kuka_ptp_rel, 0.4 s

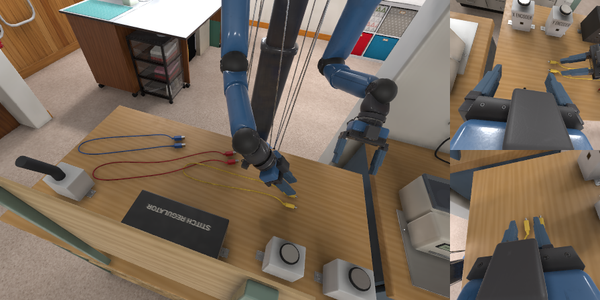R joints -15 21 67 47 -72 -77, 565 75 59, 9 75 -66, 99 -12 0, 36. L joints 11 -11 123 18 -67 -23, 513 237 151, 73 -15 -67, -20 -98 0, 94. Torso joints 795. Base. Camera 940 -109 632, -64 -6 -77, -17 98 6

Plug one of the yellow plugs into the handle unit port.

R: PTP_REL {A1 -1.04, A2 1.94, A3 -8.77, A4 1.75, A5 5.53, A6 -4.55}
L: PTP_REL {A1 -0.03, A2 -0.06, A3 0.08, A4 -0.03, A5 0.01, A6 0.03}
